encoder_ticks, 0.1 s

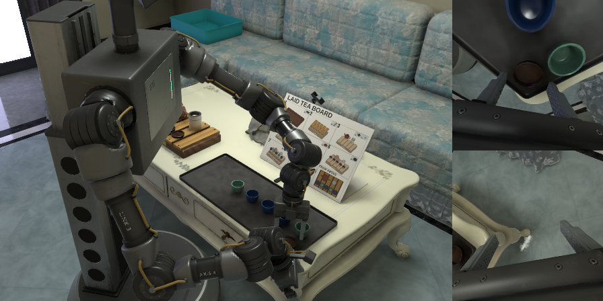R joints 19 15 -16 95 -60 -67 74, 559 -189 547, 47 14 -87, 13 -99 -9, 110. L joints 57 13 -82 70 -68 -23 48, 509 65 498, 0 -19 -98, 100 2 0, 72. Torso joints 545. Base. Camera 522 -1007 1505, -17 82 -54, 98 21 0
2262,2224,1862,3129,1362,1283,2891,110,2696,2196,1111,2844,1278,1791,2597,72,545,0,0,2048

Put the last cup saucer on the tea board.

2262,2224,1862,3129,1362,1283,2891,110,2680,2186,1100,2805,1313,1794,2560,72,545,0,0,2048
